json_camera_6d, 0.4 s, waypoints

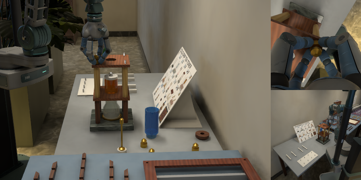R -161 -125 1536, -1 93 36, -94 -12 31, 21, tips 0 -20 156, 20 0 156, 0 20 156, -19 0 157. Base. Camera 1459, 0 -94 -35
{"arm": {"position": [-0.161, -0.125, 1.536], "rotation": [-0.329, 0.335, -0.883, -0.944, -0.124, 0.305], "gripper": 0.021, "thumb": [0.000, -0.020, 0.156], "index": [0.020, 0.000, 0.156], "middle": [0.000, 0.020, 0.156], "ring": [-0.019, 0.000, 0.157]}, "base": [0.000, 0.000, 0.000]}

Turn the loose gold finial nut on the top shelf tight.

{"arm": {"position": [-0.161, -0.126, 1.536], "rotation": [-0.326, 0.333, -0.885, -0.945, -0.123, 0.302], "gripper": 0.006, "thumb": [0.000, -0.015, 0.154], "index": [0.008, -0.001, 0.150], "middle": [-0.001, 0.011, 0.152], "ring": [-0.008, -0.001, 0.152]}, "base": [0.000, 0.000, 0.000]}
